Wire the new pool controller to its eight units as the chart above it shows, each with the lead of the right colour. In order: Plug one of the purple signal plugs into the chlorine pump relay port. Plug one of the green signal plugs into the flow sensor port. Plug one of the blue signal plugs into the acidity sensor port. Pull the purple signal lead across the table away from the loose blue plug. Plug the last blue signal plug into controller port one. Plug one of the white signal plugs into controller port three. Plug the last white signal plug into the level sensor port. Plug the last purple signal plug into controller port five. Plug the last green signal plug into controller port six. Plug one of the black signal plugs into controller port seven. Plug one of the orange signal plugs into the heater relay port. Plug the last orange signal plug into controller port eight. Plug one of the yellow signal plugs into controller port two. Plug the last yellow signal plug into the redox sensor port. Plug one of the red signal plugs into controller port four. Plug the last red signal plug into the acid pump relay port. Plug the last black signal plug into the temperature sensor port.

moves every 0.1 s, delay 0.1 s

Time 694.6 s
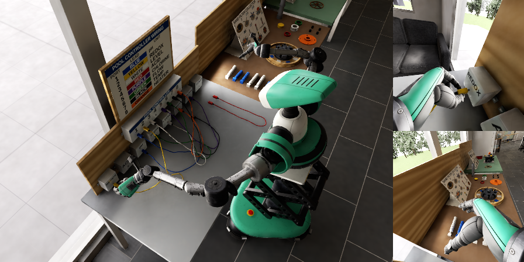C553 R573777605440571537553500585096t515488623i521606624m504606625r487607622l472604602e668770579 L403826409439570538553500585001t515465624i516441625m506456571r490460562l479460556e521774376

Lm500500497r500500497l500500498
hold
L499499501t503476490i504524489m500500497r499499498l500499498
L497498503500499500500t505465482i507535481m500500497r499499498
L496498506500497500500t505464481i507536480m500500497
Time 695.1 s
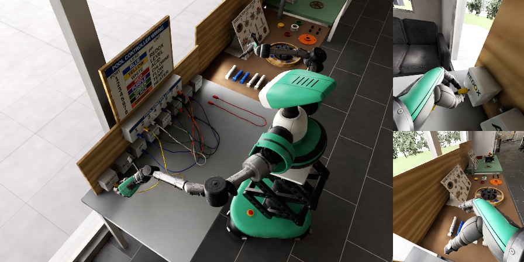C553 R573777605440571537553500585096t515488623i521606624m504606625r487607622l472604602e668770579 L403826409440570538553500585001t515464624i516441625m506456567r490460559l479460553e521774376

L495499507500497500500m500499498r500499498l500499499
L495500508500498501500i508536479m500499498l500499499
L495500509500498501500t507466482i508537479r500499499
hold
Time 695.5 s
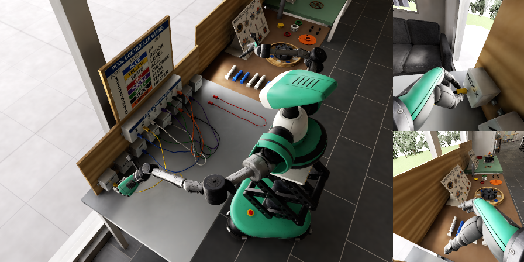C553 R574777605440571537552500585096t515488623i521606624m504606625r487607622l472604602e668770579 L402826410438570535549500587000t513462623i516440625m506455564r490459557l478459552e519774378

L495501508501499500500
Lt509467483r500498499
L495500507
L496500505
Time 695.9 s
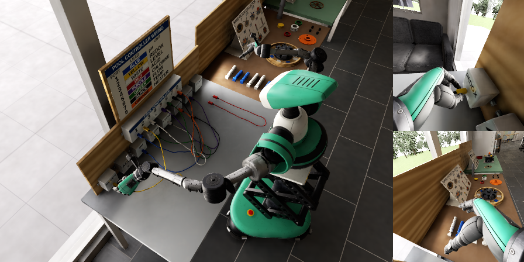C553 R574777605440571537553500585096t515488623i521606624m504606625r487607622l472604602e668770579 L402826410437570534547499588000t512462623i516440625m506455563r490458556l478459551e518774380

hold
hold
L498500504500502500500
L499499502500504500500
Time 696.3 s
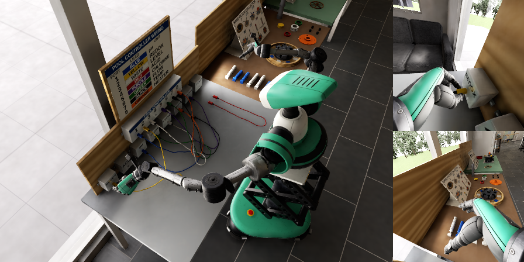C553 R574777605440571537553500585096t515488623i521606624m504606625r487607622l472604602e668770579 L402826411437570534547499588000t513462623i516440625m506455563r490457556l478459551e518774380

L500499501500506500500
L500498500500506501500
L501498500
L501498500501502500500
